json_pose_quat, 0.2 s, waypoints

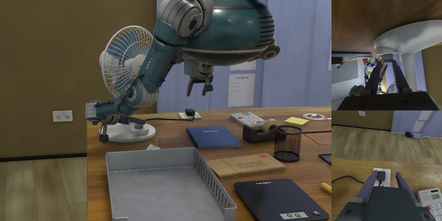R 304 -375 109, 49 -48 -73, -71 -71 0, 54. L 341 -32 68, 1 -93 -37, 100 1 0, 31. Camera -580 1114 519, 55 -79 -27, -82 -57 0
{"right": {"position": [0.304, -0.375, 0.109], "rotation": [0.141, 0.859, -0.355, 0.341], "gripper": 0.054}, "left": {"position": [0.341, -0.032, 0.068], "rotation": [0.399, 0.583, 0.586, -0.396], "gripper": 0.031}}

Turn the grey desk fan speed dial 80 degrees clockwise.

{"left": {"position": [0.340, -0.037, 0.068], "rotation": [0.399, 0.583, 0.586, -0.397]}}
